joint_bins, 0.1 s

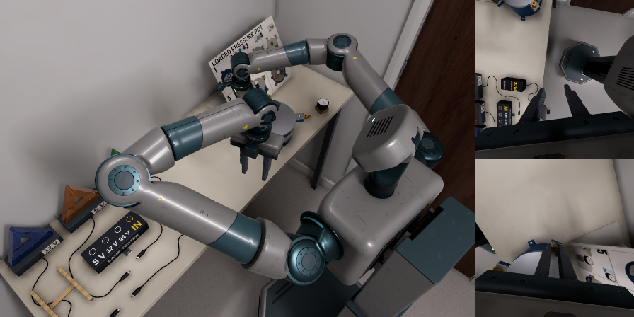R joints 98 21 -104 80 -80 80 -11, 691 -101 106, 0 0 -100, 93 -37 0, 17. L joints 128 37 -87 136 -51 87 35, 338 137 328, 0 0 -100, -89 -45 0, 50. Torso joints 700. Base. Camera -99 546 1189, 47 -37 -80, -63 -78 -1

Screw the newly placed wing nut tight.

128 128 128 128 128 128 128 0 128 128 128 128 128 128 128 100 128 128 128 128
